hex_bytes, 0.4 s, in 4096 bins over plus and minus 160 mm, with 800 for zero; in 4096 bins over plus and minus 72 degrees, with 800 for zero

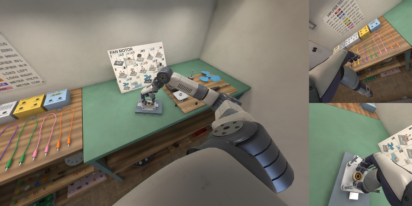R -40 488 462, 5 99 -11, -94 9 33, 27, tips 15 20 124, 24 63 126, 6 62 126, -10 43 57, -22 41 52. L -518 226 -49, 0 100 0, 59 0 -81, 96, tips 15 12 123, 21 -106 124, 4 -106 125, -13 -107 122, -28 -104 102. Base. Camera 530, 0 73 69, 100 0 0

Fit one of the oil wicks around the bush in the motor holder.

8097F682778B790800DEE8008008007FD7F47FA80080080080580D8017FA80D7F1800800800800800800000800800800800800800800800800800800800800800800800800800
